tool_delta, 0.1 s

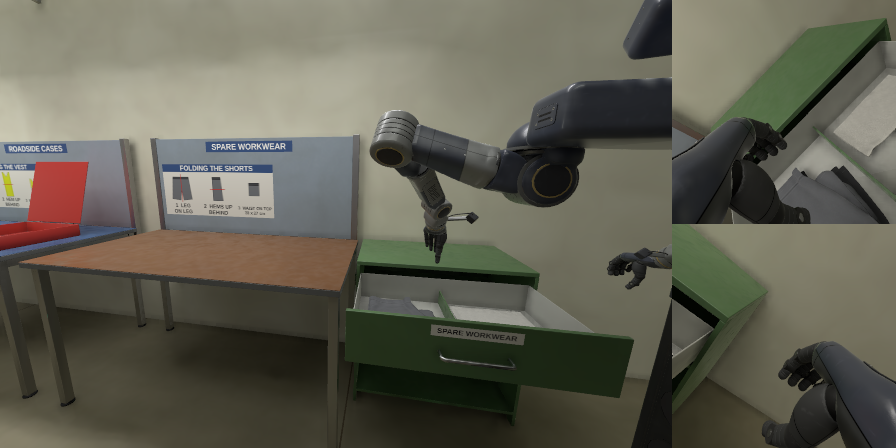R 1000 335 823, 5 94 34, 14 -34 93, 52, tips 15 14 124, 21 80 125, 4 80 125, -12 81 122, -28 83 110. L 372 267 868, 6 99 13, -40 14 -90, 73, tips 15 -3 125, 21 -91 126, 4 -91 125, -13 -91 121, -27 -92 108. Base. Camera 1199, 0 18 98, 100 -1 0

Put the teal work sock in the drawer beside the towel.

done
